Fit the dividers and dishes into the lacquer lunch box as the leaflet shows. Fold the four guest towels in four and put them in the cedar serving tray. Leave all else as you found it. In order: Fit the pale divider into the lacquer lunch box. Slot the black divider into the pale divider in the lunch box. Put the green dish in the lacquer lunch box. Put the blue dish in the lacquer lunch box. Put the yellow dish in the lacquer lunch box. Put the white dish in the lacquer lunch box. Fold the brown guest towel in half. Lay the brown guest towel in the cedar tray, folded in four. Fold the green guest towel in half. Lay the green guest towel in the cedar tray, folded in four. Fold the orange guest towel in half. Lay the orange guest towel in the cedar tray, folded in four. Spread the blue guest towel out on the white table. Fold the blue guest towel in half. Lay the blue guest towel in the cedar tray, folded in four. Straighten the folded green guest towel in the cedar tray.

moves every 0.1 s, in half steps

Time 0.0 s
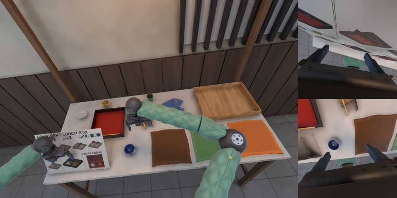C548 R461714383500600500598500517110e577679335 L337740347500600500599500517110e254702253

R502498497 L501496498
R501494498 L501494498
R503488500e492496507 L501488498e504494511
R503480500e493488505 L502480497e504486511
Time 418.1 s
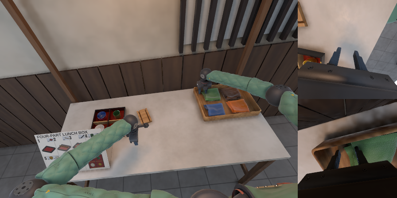C548 R588765496501600500600499507044e655672395 L453737373500600500507500400039e391636272

R499506494500500503497
hold
R497504495500500503497
hold
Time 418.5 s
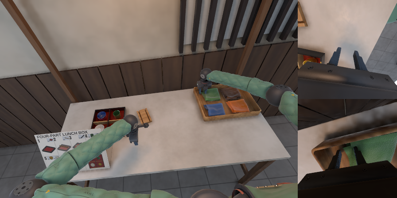C548 R588765496501600500600499507039e655672395 L453737373500600500507500400039e391636272

R499506494498500503497
R499506494
R499504494500500503497
hold
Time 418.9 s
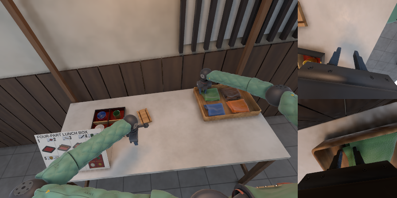C548 R588765496501600500600499507033e655672395 L453737373500600500507500400039e391636272

R499506494500500503497
R499504494
R498496496499500502503
R498488496
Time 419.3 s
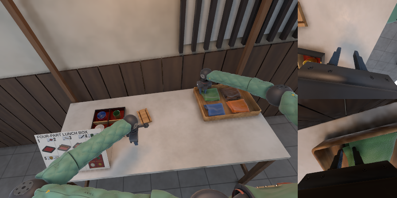C548 R588765496501600500600499507031e655672395 L453737373500600500507500400039e391636272

R499480494
R501474496500500503476
R495476496
R488480496
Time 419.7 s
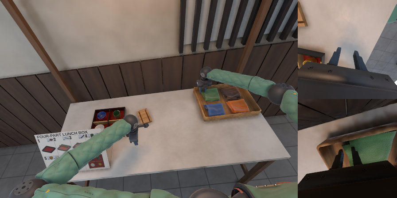C548 R587761496500600500600500507015e657670395 L453737373500600500507500400039e391636272

hold
hold
hold
R502496497500500500491
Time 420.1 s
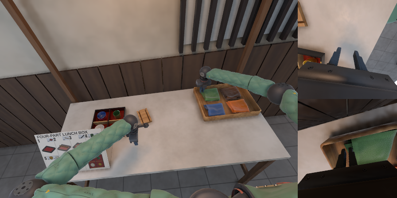C548 R585760496500600500600500507010e657670395 L453737373500600500507500400039e391636272

hold
hold
hold
hold
R500500497
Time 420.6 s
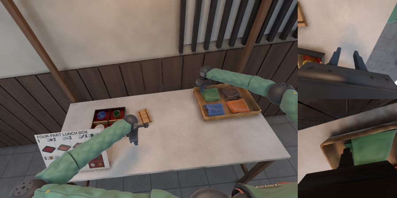C548 R585760496500600500600500507000e657670395 L453737373500600500507500400039e391636272

R497504498
R494510498
R494514498502502501500
R497516498
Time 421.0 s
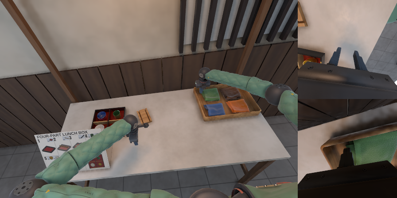C548 R584763496500600500600500506000e654671395 L453737373500600500507500400039e391636272

R500516497
R502512497
R502506497
R502500497
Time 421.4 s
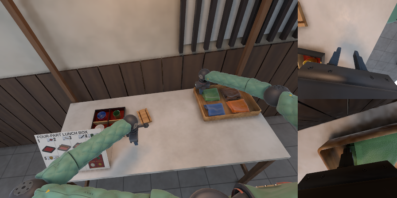C548 R584766496500600500600500506000e653673395 L453737373500600500507500400039e391636272

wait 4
R502498497
R502500497
hold
R503500500
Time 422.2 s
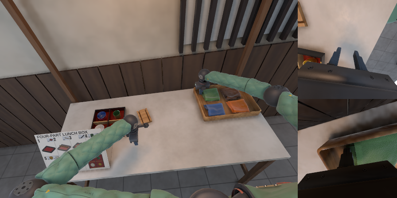C548 R584767496500600500600500506000e653673395 L453737373500600500507500400039e391636272

R503498502
R502498504
R502498504
R502500504
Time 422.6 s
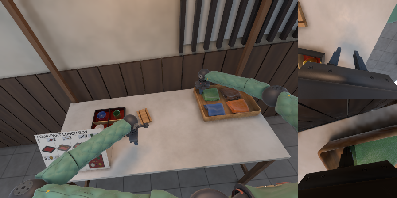C548 R584767497500600500600500506000e651673395 L453737373500600500507500400039e391636272

R502498504
R502498504
R502498504
R502498504500498500500
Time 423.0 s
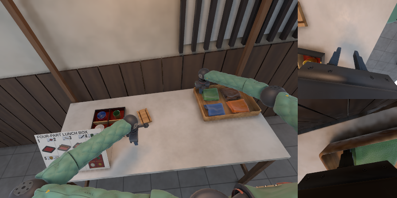C548 R584767499500600500600500506000e648673395 L453737373500600500507500400039e391636272

R505498504
R503498502
R503498502
hold
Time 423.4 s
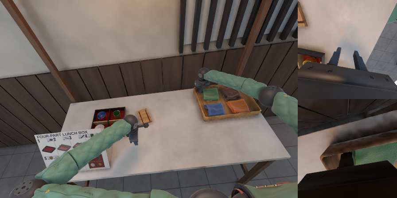C548 R584767500500600500600500507000e646673395 L453737373500600500507500400039e391636272

hold
R502498497
hold
R504494495
R501486496
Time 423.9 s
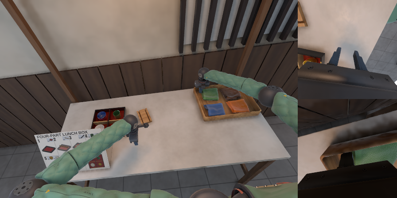C548 R584766500500600500600500507000e646673395 L453737373500600500507500400039e391636272

R500474497500500500510
R499458494500500500506
R502446491501502498509
R504440485
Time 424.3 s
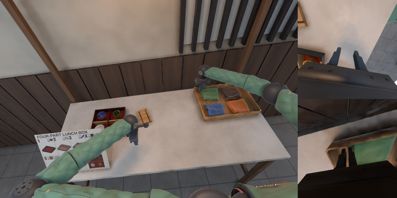C548 R584758499501600500600499506002e650669396 L453737373500600500507500400039e391636272

R504442482500500500517
R507446478
R509450472499500502525
R516454467
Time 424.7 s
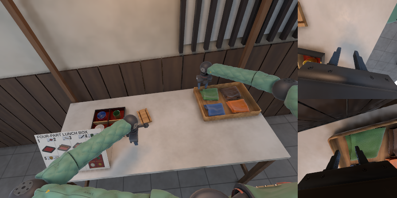C548 R585747495500600500600500506050e661663397 L453737373500600500507500400039e391636272

R518456464500500500527
R520458462
R520460462499500502527
R518458461
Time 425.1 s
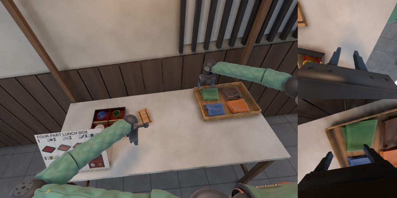C548 R589739487500600501600500506098e673659396 L453737373500600500507500400039e391636272

R518460461499500502513
R516468470
R513480480
R504488488
